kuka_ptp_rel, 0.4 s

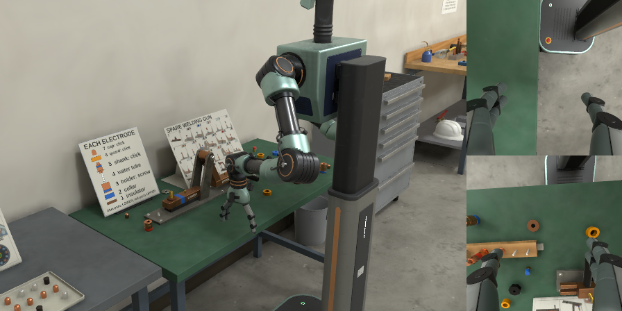R joints -15 -1 125 -1 -111 -90, 324 -235 146, 0 0 -100, 0 100 0, 126, tips 0 -75 146, 12 74 147, -12 74 147. L joints -48 26 129 18 -79 16, 172 301 76, 0 0 -100, -100 0 0, 119, tips 0 69 147, 12 -67 147, -12 -67 147. Torso joints 825. Base. Camera -848 1486 940, 62 -70 -36, -75 -66 -1

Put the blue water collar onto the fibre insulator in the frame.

R: PTP_REL {A1 0.03, A2 0.14, A3 -0.06, A4 0.17, A5 0.01, A6 0.10}
L: PTP_REL {A1 0.06, A2 -0.15, A3 0.02, A4 -0.10, A5 -0.12, A6 -0.09}
L: GRIP(126.1)
L: SET_thumb({thumb_x 0.0, thumb_y 3.4, thumb_z -0.6})
L: SET_index({index_x 0.0, index_y -4.9, index_z -0.6})
L: SET_middle({middle_x 0.0, middle_y -4.2, middle_z -0.8})
SET_base({forward 0.5, left -0.7, turn_left -0.11})
